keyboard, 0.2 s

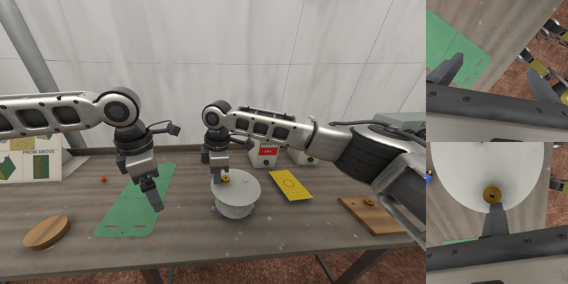R 12 316 333, 0 100 0, 10 0 -100, 0. L -147 274 260, 8 100 4, 44 0 -90, 110. Base. Camera 456, 0 48 88, 100 0 0

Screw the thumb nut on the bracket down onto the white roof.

R> d6 w5 q1
